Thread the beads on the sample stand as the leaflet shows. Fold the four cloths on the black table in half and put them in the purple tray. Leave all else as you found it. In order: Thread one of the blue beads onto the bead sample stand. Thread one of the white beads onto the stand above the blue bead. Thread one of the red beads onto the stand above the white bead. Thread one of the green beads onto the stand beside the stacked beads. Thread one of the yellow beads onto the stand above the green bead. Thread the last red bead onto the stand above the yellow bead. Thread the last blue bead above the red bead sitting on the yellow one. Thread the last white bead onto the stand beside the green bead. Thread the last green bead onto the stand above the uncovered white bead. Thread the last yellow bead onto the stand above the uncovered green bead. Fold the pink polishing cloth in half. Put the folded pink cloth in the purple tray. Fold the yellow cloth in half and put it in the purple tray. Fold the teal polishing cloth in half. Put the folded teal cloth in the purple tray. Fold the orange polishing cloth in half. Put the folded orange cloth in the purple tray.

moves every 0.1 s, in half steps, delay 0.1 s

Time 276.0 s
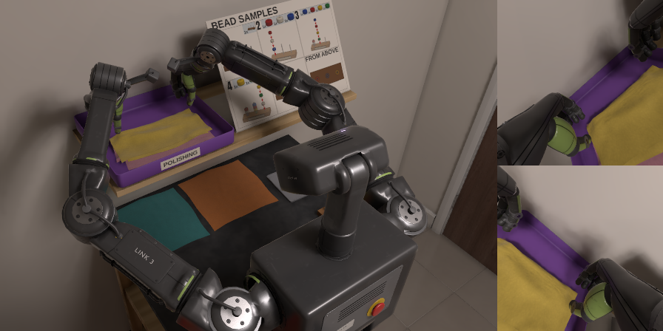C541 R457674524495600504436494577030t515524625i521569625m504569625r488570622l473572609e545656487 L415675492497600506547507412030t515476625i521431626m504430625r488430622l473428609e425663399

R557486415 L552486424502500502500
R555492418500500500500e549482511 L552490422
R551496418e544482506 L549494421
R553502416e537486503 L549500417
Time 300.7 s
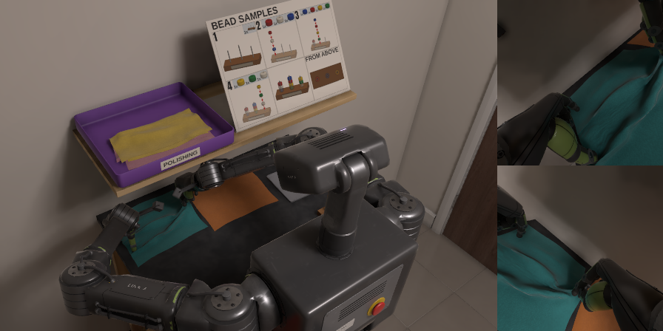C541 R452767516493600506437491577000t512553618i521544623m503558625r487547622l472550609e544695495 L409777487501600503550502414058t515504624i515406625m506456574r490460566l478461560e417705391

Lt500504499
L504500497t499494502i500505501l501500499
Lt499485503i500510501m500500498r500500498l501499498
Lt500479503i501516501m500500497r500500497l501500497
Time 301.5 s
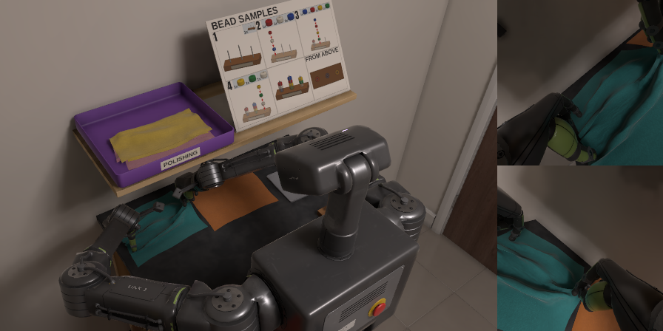C541 R452766516493600506437491577000t512553618i521544623m503558625r487547622l472550609e544695495 L410777486502600503550501414041t515497625i516425626m506456571r490460562l479461556e417705391

Lt500488499i499500499m500500497r500500497l500500498
Lt500490500i499498500m500500497l500499498
Lt500491500r500499499l500499499
Lm500499500r500498500l500499500
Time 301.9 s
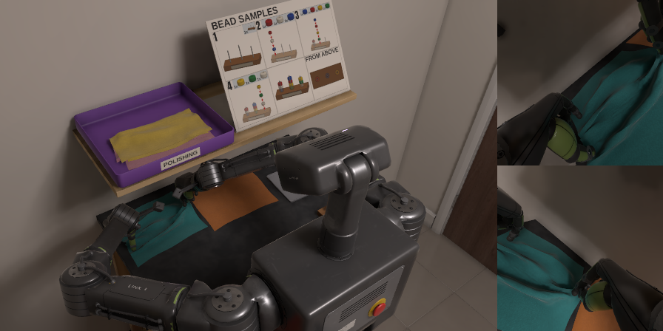C541 R452766516493600506437491577000t512553618i521544623m503558625r487547622l472550609e544696495 L410777486502600502550501414038t515494625i515425625m506456566r490460559l479460553e417704391

Lt500492500i500498500m500500502r500499502l500500502
Lm500500503r500500503
Lt500493500i500498500m500501503l500501503
Lm500500503r500500502
L500500500i500499500r500500502
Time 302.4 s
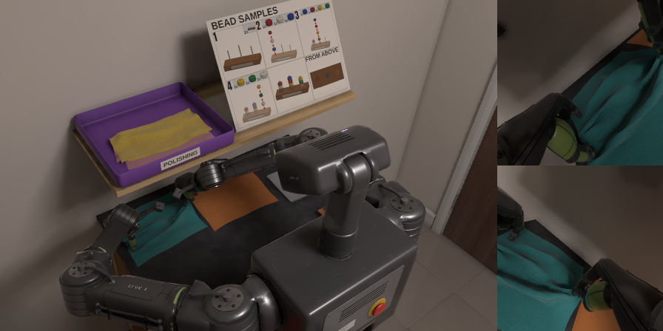C541 R452766516493600506437491577000t512553618i521544623m503558625r487547622l472550609e544696495 L410777486502600502550501414040t515495624i515424625m506456569r490459561l479460555e417705391

L500494500i500497500m500500502l501500502
L500486500i500496500m500500503r499500502
L502478500t500497500i500496500m500500503r499500502l500500502
L504472499t500498500i500499500r500500502l500500502
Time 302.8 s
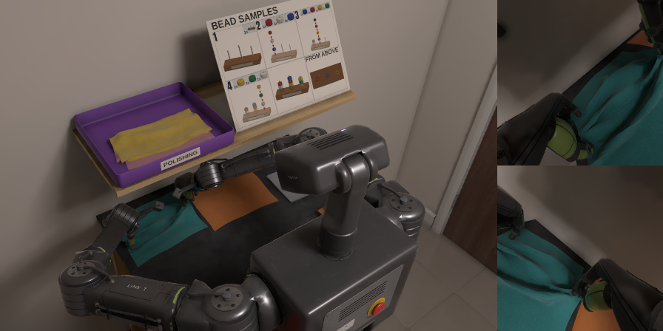C541 R452767516494600506437491577000t512553618i521544623m503558625r487547622l472550609e544696495 L409776487502600502550501414035t515489625i515421625m506456572r490459564l479461558e417704391

L500476502502498502500
L497482507505498503500t500498500i500503500
L496486509505498503500t501486498i501514498m500500498r500500499l500500499
L495486513507498505500t500495500i500505500m500500501r500501501l501500500
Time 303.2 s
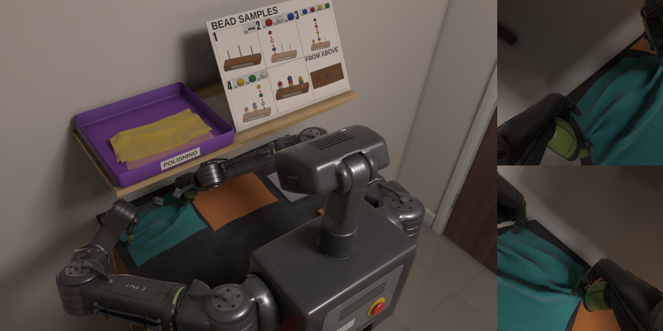C541 R452766516493600506437491577000t512553618i521544623m503558625r487547622l472550609e544695495 L409772487500600505551504414033t515487625i515420625m506456574r490459566l479461560e416702390

L493488516507498505500t500496500i500502500m500500501l501500500
L493492514507498505500t500494500i500506500m500500501r499500500
L493496514507500505500t500498500i500502500r499500500l499500500
L493500514507500505500t500496500i500503500
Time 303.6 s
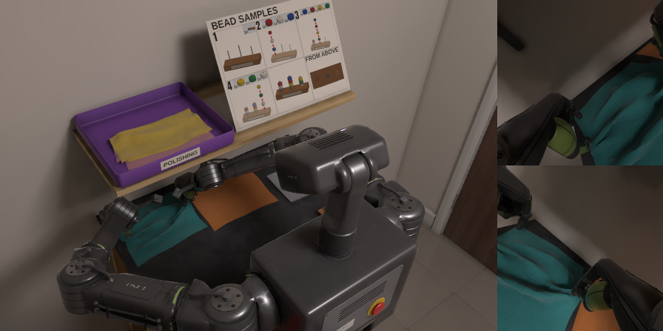C541 R452766516493600506437491577000t512553618i521544623m503558625r487547622l472550609e544695495 L406770491497600509552509415022t515479624i515428625m506456574r490460566l479461559e416703391

L493502514507500503500t500498500i500502500
L493504514505500503500t501487497i501512497m500500498r501499498l501500498
L493506514505500505500t500496500i500503500m500500501r501500500l501500500
L494510511505500503500t500498501i500501501m500500501
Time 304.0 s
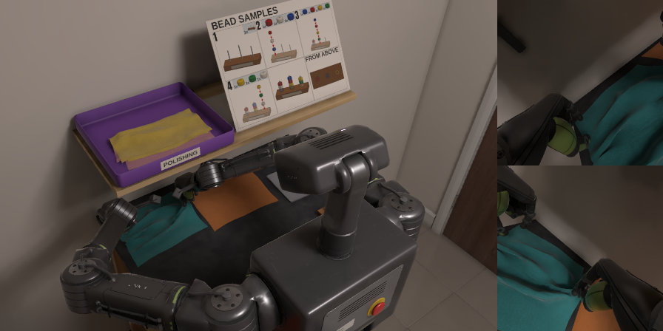C541 R452766516493600506437491577000t512553618i521544623m503558625r487547622l472550609e544695495 L404771494495599514552514416013t515473624i516434624m506456574r490460566l478461559e417704393

L496512509502500502500t499503501i499496501m500500501r500500501
L497512507502500502500t501489497i501511497m500500498r500500499l500500499
L500512502t500496499i500503499m500500499r499500500l501500500
L502510500t501487496i502512497m500500498r500500498l500500498
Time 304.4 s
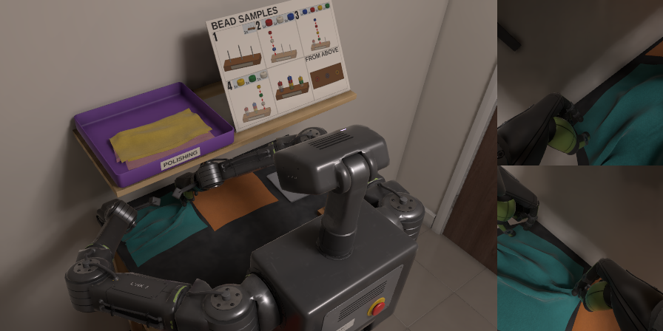C541 R452766516493600506437491577000t512553618i521544623m503558625r487547622l472550609e544695495 L402774497493598516551517416007t515469624i516436624m506457574r490460566l479461559e419707395

L502510500t499503501i499496501m500500501r500500501l500500501
L502508500t500494499i500505499m500500499r500499499l500500499
L502506502t499509503i498492503m500500502r500500501l500500501
L501502504r500500501
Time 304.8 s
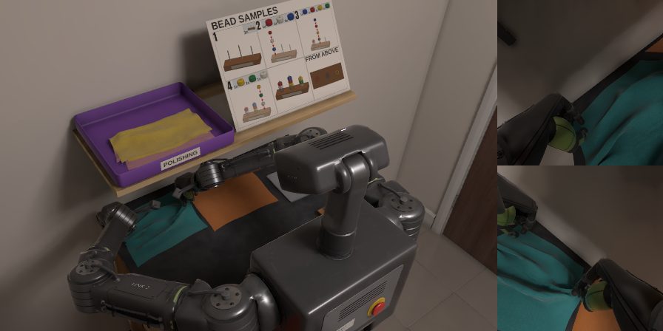C541 R452766516493600506437491577000t512553618i521544623m503558625r487547622l472550609e544695495 L402777497493598516551518416000t515463622i516441623m507457573r490460565l479461559e419708395

L497500507t500509502
L496502509t500509502
L492504512t500508502
L489506516t500506501
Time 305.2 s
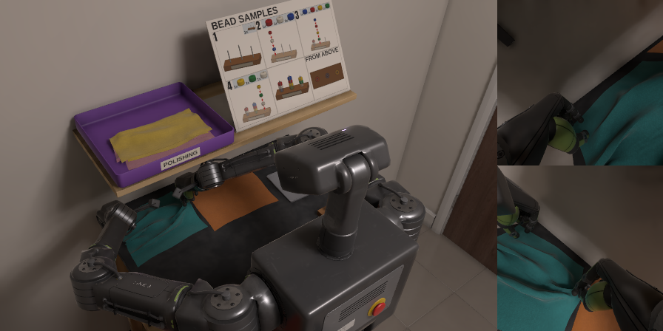C541 R452766516493600506437491577000t512553618i521544623m503558625r487547622l472550609e544695495 L401776498493598517551518416007t515469624i515436626m507457574r490460566l478461559e420708397

L487508519
L485512519t501497500
L484514522t501492499
L484514520t501485499
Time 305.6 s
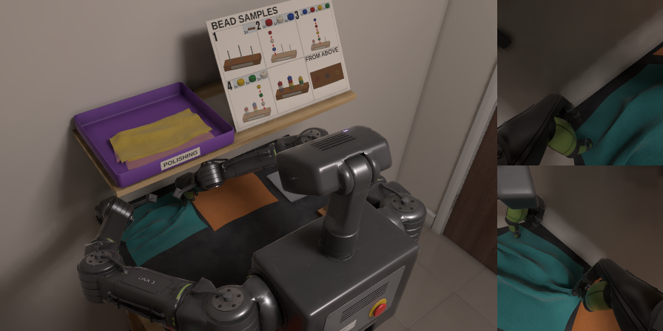C541 R452766516493600506437491577000t512553618i521544623m503558625r487547622l472550609e544696495 L399775502494598516552517416023t514485626i515436626m507457574r490460566l478461559e422708402

L485514517t501480498
L489514515t501477497
L492514510t502477496
Lt502483496
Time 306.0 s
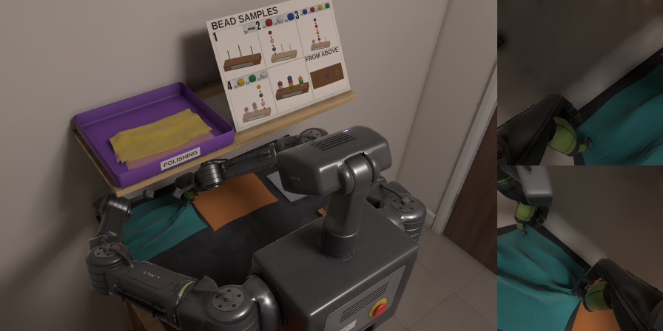C541 R452766516493600506437491577000t512553618i521544623m503558625r487547622l472550609e544696495 L397775506494599516552516416015t514477625i515436626m507457575r490460566l478461559e425708407

Lt501489497
Lt501495499
Lt500499500
L502500498t500502501
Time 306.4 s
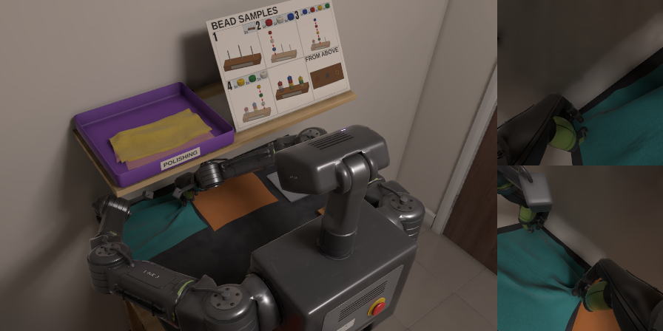C541 R452767516493600506437491577000t512553618i521544623m503558625r487547622l472550609e544695495 L396777507493598516551517416000t516461622i515436626m507457575r490460566l478461559e426709407

Lt499504501
Lt499506502
L502498498t499507502
L502490498t499509502
L503484495t499510502
L503482495
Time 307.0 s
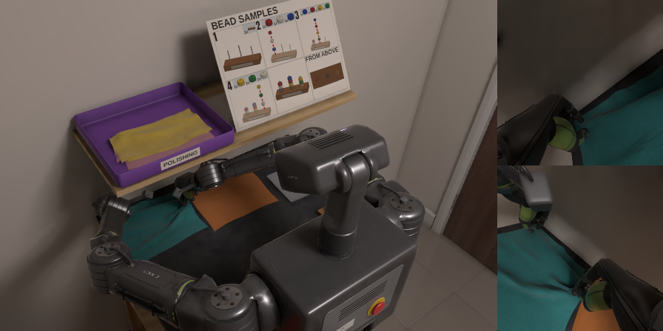C541 R452767516493600506437491577000t512553618i521544623m503558625r487547622l472550609e544695495 L396776507493598517551518416004t516466624i515436626m507457575r490460566l478461559e425709407

L505482495498500500500t500504501i500498500
L509486492498500498500t500502500
L514490487497502496500t500504500i500495500
L515494481495502497500
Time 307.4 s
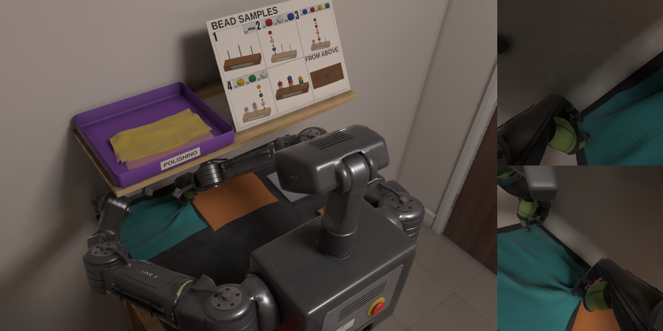C541 R452766516493600506437491577000t512553618i521544623m503558625r487547622l472550609e544695495 L396773506493599516552517416012t515473625i515435626m507456575r490460566l478461559e424707406

L518494476493502497500t500506500i500493500
L519494474493502497500
L519494474493500495500t500506500i500493500
L521496473493500495500
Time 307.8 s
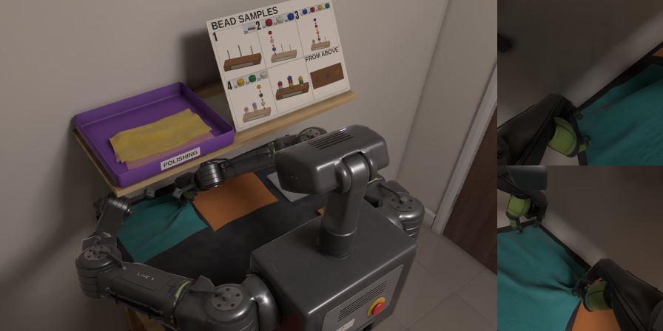C541 R452766516493600506437491577000t512553618i521544623m503558625r487547622l472550609e544695495 L399773501496599511551512415021t515478625i515428626m507456575r490460566l478461559e421705402

L523496471493502497500t500507500i500494500
L524498469493502497500
L526502466493500495500t500506500i500495500
L526506464493500495500
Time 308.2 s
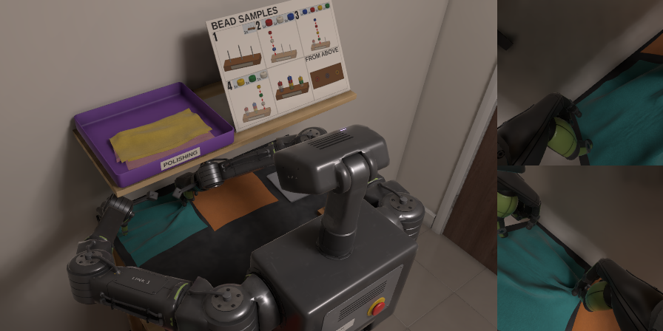C541 R452766516493600506437491577000t512553618i521544623m503558625r487547622l472550609e544695495 L404772495499600507550506414031t515485625i515421626m506456575r490460566l478461559e419703397

L521512471
L511518485
L505520497
L502512502
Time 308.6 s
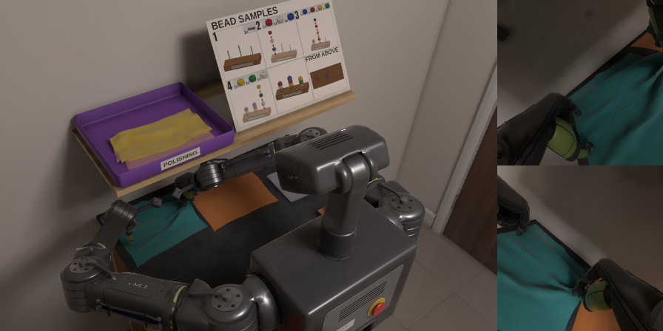C541 R452766516493600506437491577000t512553618i521544623m503558625r487547622l472550609e544695495 L407776489501600503551503414036t515488625i515418626m506456575r490460566l478461559e417704393

L504508499
Lt501499500
hold
Lt502499500
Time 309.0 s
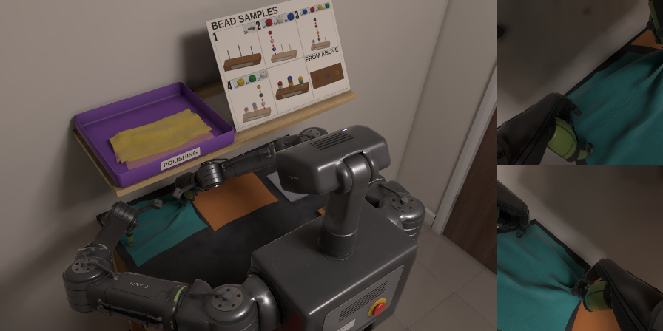C541 R452766516493600506437491577000t512553618i521544623m503558625r487547622l472550609e544695495 L408777489501600503551502414036t514489624i515418626m506456575r490460566l478461559e418705394

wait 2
Lt502495500i500505500
Lt501495500
Li500505500
L502506500t501495500i500506500
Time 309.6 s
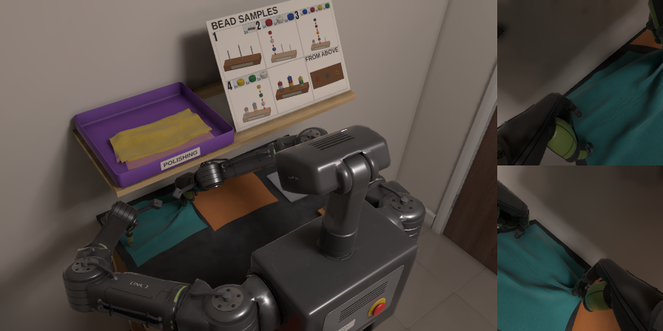C541 R452766516493600506437491577000t512553618i521544623m503558625r487547622l472550609e544696495 L408777489501600503551502414034t514489624i515423626m506456575r490460566l478461559e418704394

Li500506500
Lt501500500i500506500
Li500506500
Li500506499
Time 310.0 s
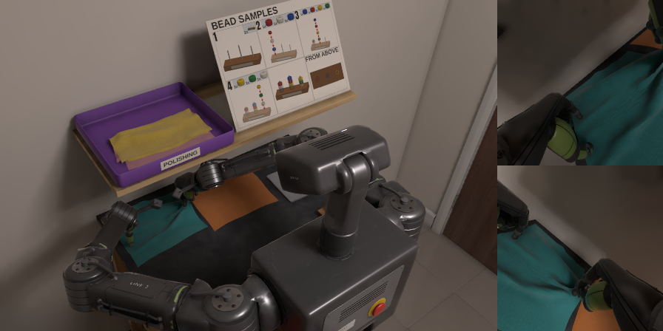C541 R452766516493600506437491577000t512553618i521544623m503558625r487547622l472550609e544696495 L408777489501600503551502414032t514490624i515429626m507457574r490460566l478461559e418705394

Li500507499
Li500507499
Li500504500
Li500503500
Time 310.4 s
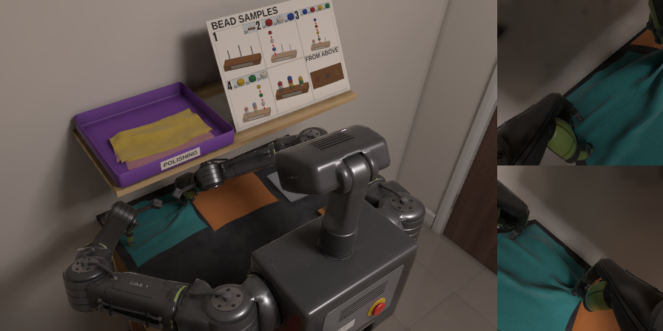C541 R452766516493600506437491577000t512553618i521544623m503558625r487547622l472550609e544696495 L408777489501600503551502414028t514490624i515436625m507457574r490460566l478461559e418705394

Li500503500
Li500504500
Li500504500
Li500504500
Li500504500
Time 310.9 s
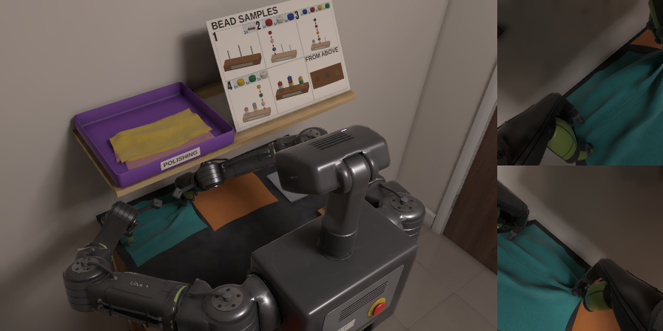C541 R452766516493600506437491577000t512553618i521544623m503558625r487547622l472550609e544695495 L408777489501600503551502414026t514490624i516440625m507457574r490460566l478461559e418705394

Li500505500
Li501505500
Li501506500
Li501507499
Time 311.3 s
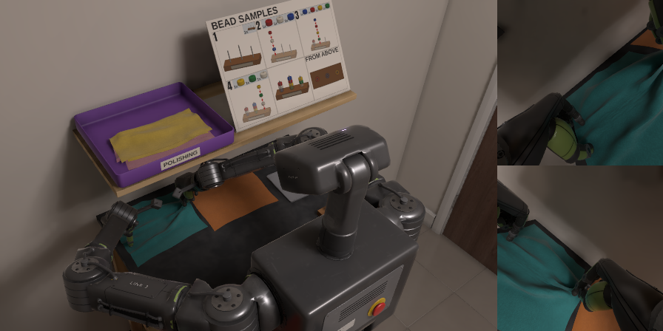C541 R452766516493600506437491577000t512553618i521544623m503558625r487547622l472550609e544695495 L407777490501600503551502414025t514490624i516443626m507457574r490460566l478461559e418705394

Lt501495500i501505499
Lt502479498i503518493m500500498r500500499l500500499
Lt504464493i506528485m500500497r500500497l501500497
L502506500500500500500t505453486i508535476m500500497
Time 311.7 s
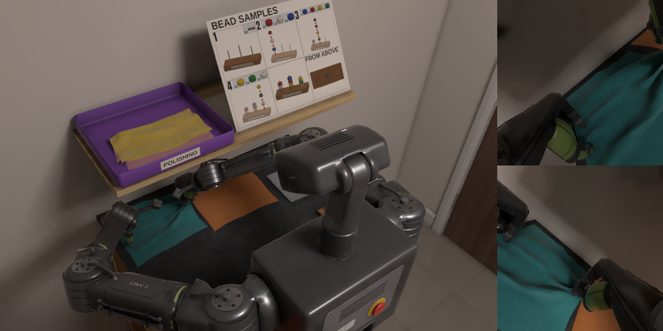C541 R452766516493600506437491577000t512553618i521544623m503558625r487547622l472550609e544695495 L408777489501600503551502414020t514489624i517451625m507457574r490460566l478461559e418705394

Lt505461485i506524482m500500497r500500497l501499497
Lt505464485m500500497r500500497l501499498
Lt505463485i504520484m500500497r500500497l500500498
Lt506462484i505521483m500500497r500500497l500500498
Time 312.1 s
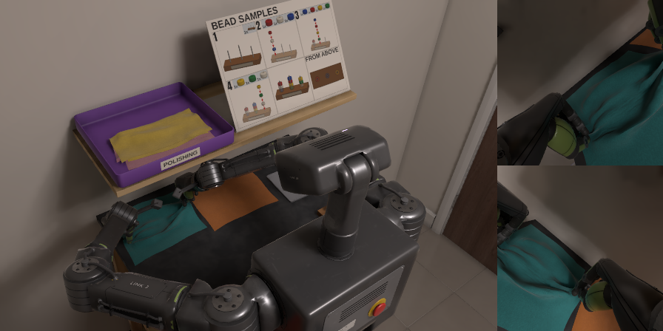C541 R452766516493600506437491577000t512553618i521544623m503558625r487547622l472550609e544696495 L408777489502600503551501414000t514475623i520467618m507456570r490460562l479460555e418705394

Lt506459483m500500497r500500497l500500498
Lm500500497l500499498
Lt506459482m500500497r500499498l500499498
Lm500500497
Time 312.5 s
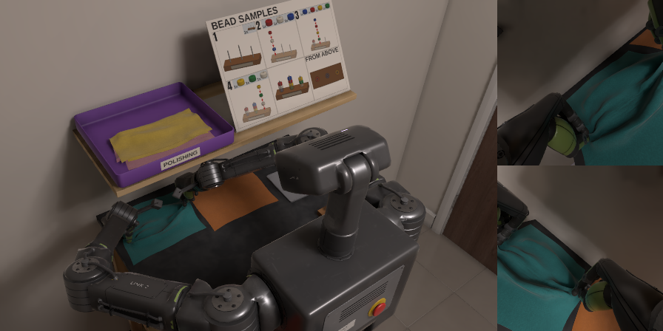C541 R452766516493600506437491577000t512553618i521544623m503558625r487547622l472550609e544696495 L408777489502600503551502414000t513472623i520466618m507456566r490460559l479460553e418705394

L500502498m500499498r499499498l500499499
Lr499499499l500499499
Li505522481m500499499
Lr500498499
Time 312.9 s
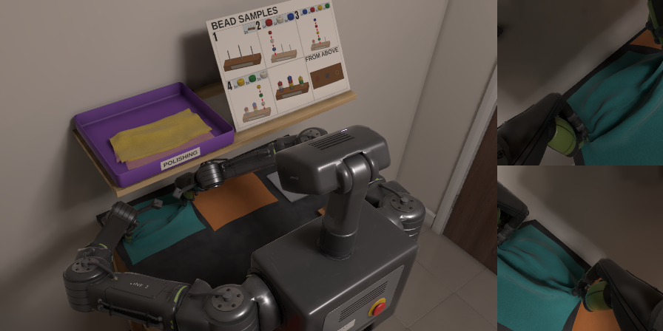C541 R452766516493600506437491577000t512553618i521544623m503558625r487547622l472550609e544696495 L408777489502600503551502414000t513472623i520466619m507456563r490459557l478459551e418705394

Lt508478488i503514488
Lt508484492i503510491
L504496499t508486494
Li503512490
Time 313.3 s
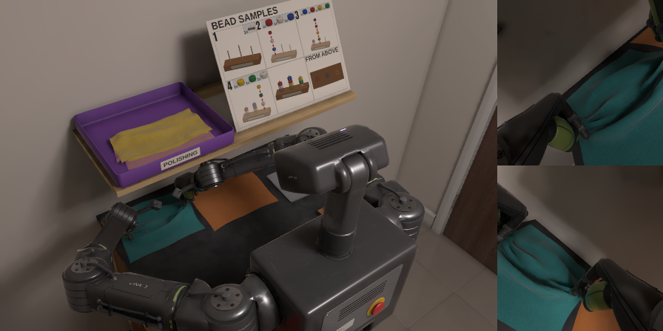C541 R452767516493600506437491577000t512553618i521544623m503558625r487547622l472550609e544695495 L407778489502600503551502414000t511449615i521474613m507455563r490457556l478458551e418705394

Lt507491496i502510492
hold
Li503512489
Lt503522511i496480511m500501511r500503510l501503509
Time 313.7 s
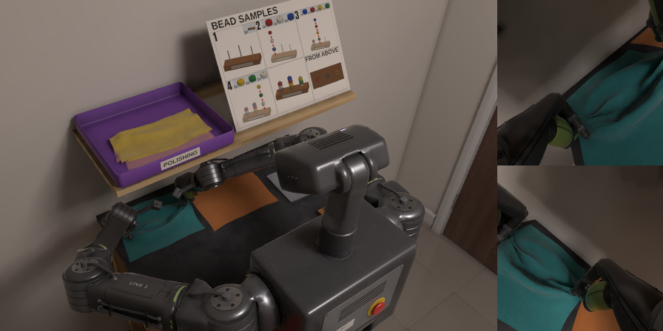C541 R452766516493600506437491577000t512553618i521544623m503558625r487547622l472550609e544695495 L407778489501600503551502414000t512444614i521473614m507455563r490457556l478458551e418705394

Lt503523511
hold
Lt505510504
Lt505510504
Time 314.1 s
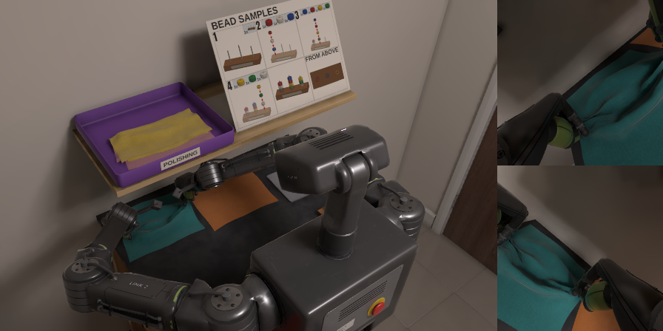C541 R452766516493600506437491577000t512553618i521544623m503558625r487547622l472550609e544695495 L408778489501600503551502414000t510454620i520467617m507456574r490460566l479461560e418705394

L502496498
L502492498t506507504
L504488497502500502500t506505504
L505482497t506504504i497486507
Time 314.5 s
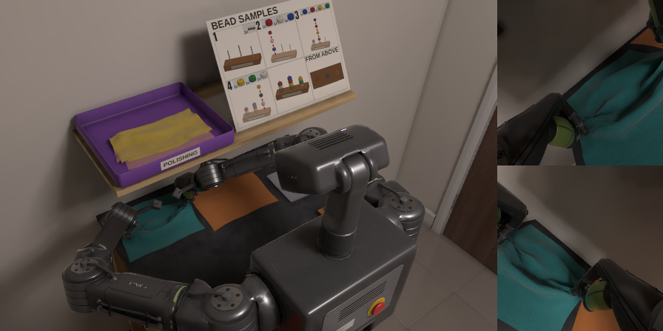C541 R452766516493600506437491577000t512553618i521544623m503558625r487547622l472550609e544695495 L407777489501600503551502414000t509454621i520465619m507456574r490460566l479461560e418705393

L505478495502500502500t507503504i497484507
L505476495505500503500t507501503
L505476495t507501502
L505476495502500502500t509492497i501507497m500501499r500500499l500500499
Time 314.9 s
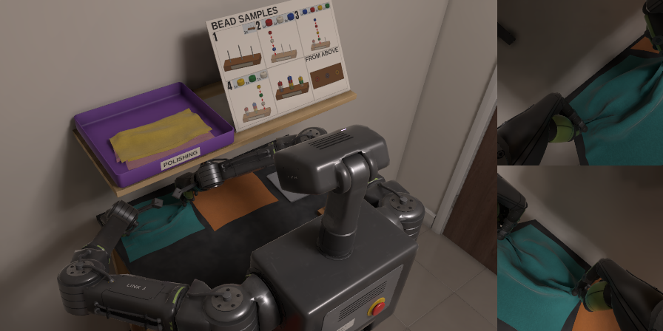C541 R452766516493600506437491577000t512553618i521544623m503558625r487547622l472550609e544695495 L408773488499600506550506414000t507452623i518458622m506456574r490460566l479461560e416703391

L505476495502500502500t508505502i499492503m500501497r500500497l500500498
L505478495503500504500t507506502m500501498r500499498l500499498
L505480497t506506502m500501500r500499500l500499500
L504486497502500502500i499492503r500500502l500500501
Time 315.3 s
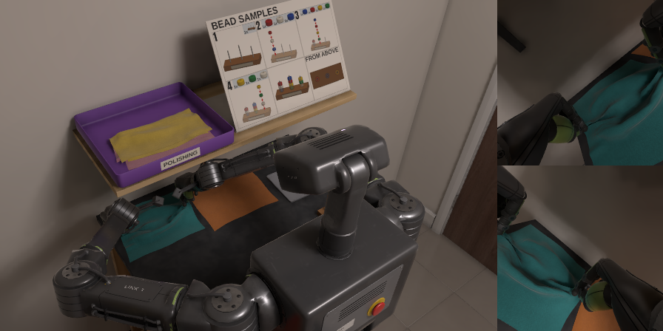C541 R452766516493600506437491577000t512553618i521544623m503558625r487547622l472550609e544695495 L409768487498600508550508414000t508453623i519457623m506456572r490460564l479461558e415701389

L502492500t506504502i500492503
L502496500t506504502m500500501
hold
Lt505505501
hold
Li500492503
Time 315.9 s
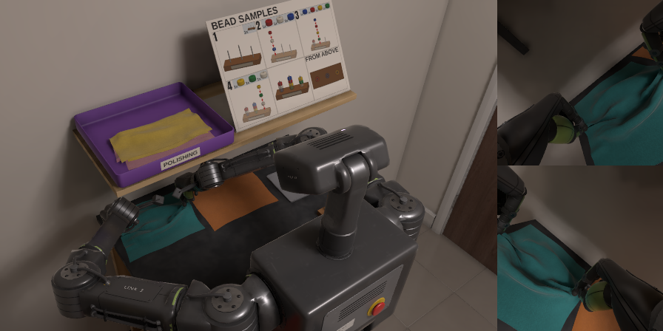C541 R452766516493600506437491577000t512553618i521544623m503558625r487547622l472550609e544695495 L408767487498600509550509414000t508453622i519456623m506457574r490460566l478461559e415701388

Lt504505502i501492503
Lt504504502i501493503
hold
Lt503503501i501495502
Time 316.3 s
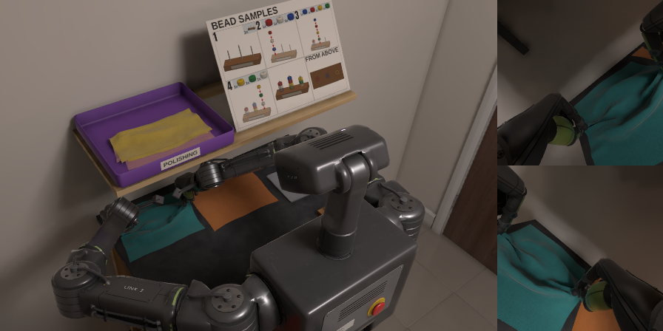C541 R452766516493600506437491577000t512553618i521544623m503558625r487547622l472550609e544695495 L408767487498600509550509414000t509454622i520454624m506457574r490460566l478461559e415701388

Lt502501500i502497501
Lt500510503i501486504m499499507r500500502
Lt498527505i501466505m499494527r499501519l502504509
Lt497546502i502455502m498462547r497480547l500495533
Lt503546499i502459498m500440542r495447553l496466548
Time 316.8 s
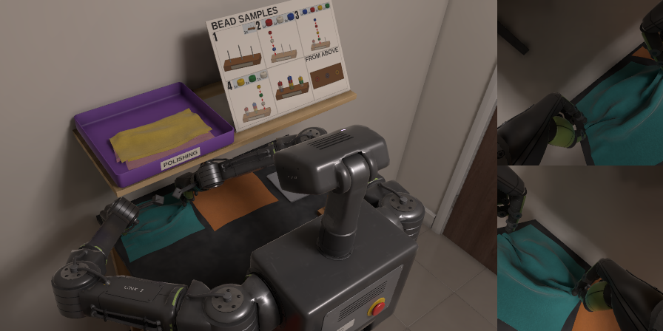C541 R452766516493600506437491577000t512553618i521544623m503558625r487547622l472550609e544695495 L408767487498600509550509414012t508470626i522431629m504455592r490462577l480464565e415701388

Lt506534496i502476496m500447523r498434534l490439535
Lt506518496i500484496m497470504l493446513
Lt503507498m498489499r502481499l497467496
Lt501503499r501493499l500485494
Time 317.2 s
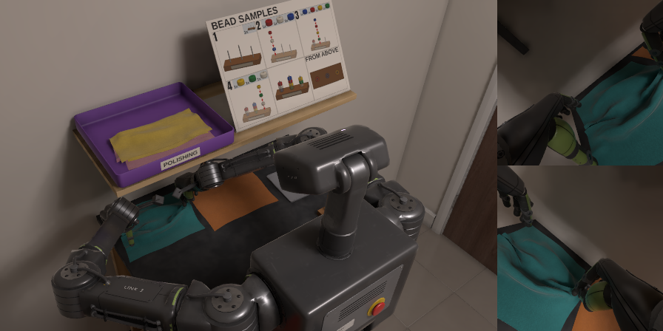C541 R452766516493600506437491577000t512553618i521544623m503558625r487547622l472550609e544695495 L408767487498600509550509414096t513511623i524396625m505397626r487397622l471406607e415701388

Lt501501500i499499500
hold
Lt501499500i499501500m500501500r500501500
Lr500501500
L502498502t501497501i499503501m500503500r500503500l500501501
L502500502i499502501
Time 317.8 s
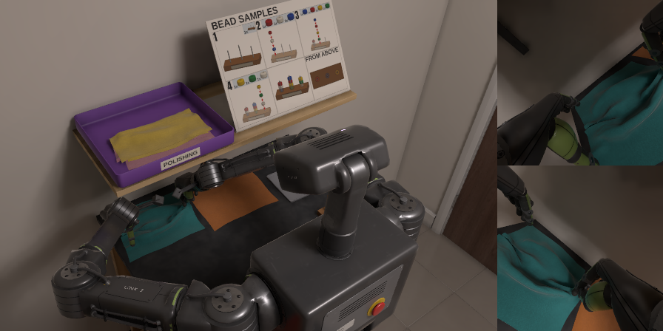C541 R452766516493600506437491577000t512553618i521544623m503558625r487547622l472550609e544695495 L408767487498600509550509414096t514512623i522395624m504394625r488394622l472396603e415701388

L503500504t501496501i499504501m500504500r500504500l501503502
L501500504498500500500t500497501
L501500504t500496501i500503500m500501500r500504500l500504502
L501502504t500488502i500504501m500503501r500503500l500502501
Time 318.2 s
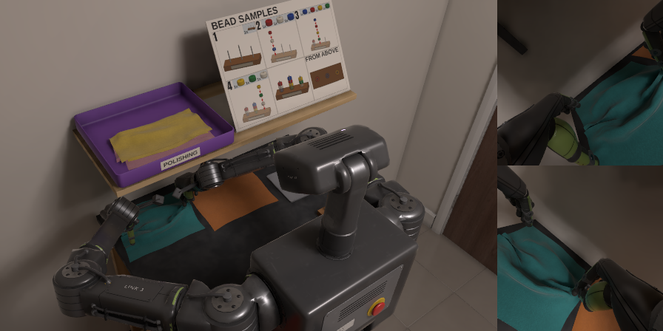C541 R452766516493600506437491577000t512553618i521544623m503558625r487547622l472550609e544695495 L408768488498600508550508414094t515508624i521399625m504398625r488399622l472400605e416701389

L503502504t500495500i500505500m500506500r500504500l500502501
L503502504498500500500r500504500
L501502504t500500499i500503499m500505500r500504500l500502501
L501502504i500499500m500501500r500504500l500502501
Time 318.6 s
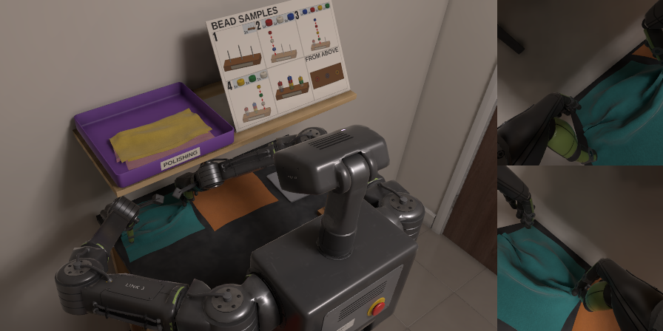C541 R452766516493600506437491577000t512553618i521544623m503558625r487547622l472550609e544695495 L408769489498600507550507414082t515501625i521405626m504403625r488403622l473403606e416701391

L501502504498500500500t500489501i500505501m500504500r500505500l500504502
L501502504t500497500i500502500m500501500
L500502502t500487500i500508500m500504500r500504500l500504501
L502502502498500498500t500499499i500502499m500505500r500504500l500503501
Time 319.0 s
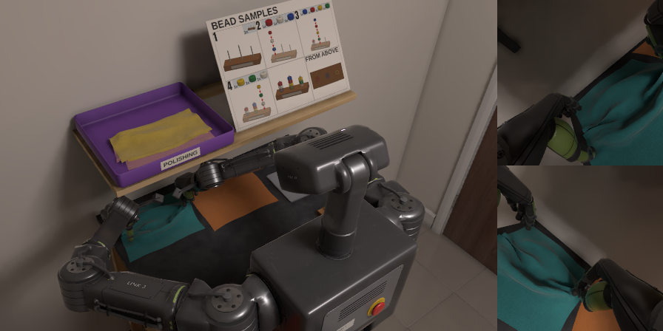C541 R452766516493600506437491577000t512553618i521544623m503558625r487547622l472550609e544695495 L407770490497600506550506414072t515495625i521408626m504407625r488409622l472407608e417702392

L502502502t500497500i500504500r500504500l500504501
L500502502i500504500m500505500r500504500
L500502502t500497500i500505500m500505500r500505500l500505500
L500502502498500500500i500504500m500505500
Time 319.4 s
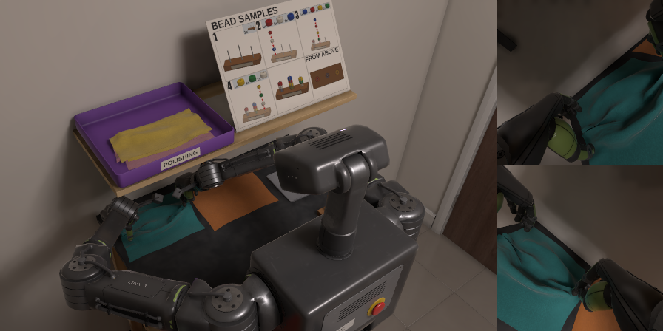C541 R452766516493600506437491577000t512553618i521544623m503558625r487547622l472550609e544695495 L407771491498600505550505414064t515491625i521413626m504412625r488413622l472412609e417702393

L502502502498500498500t500497500i500505500m500505500r499505500l500505500
L502502502498500498500t500497500i500505500m500505500
L500504502t500490499i500505500m500502500r500505500l500504500
L500504502498500498500t499500500i500501500m500501500r500501500l500501500
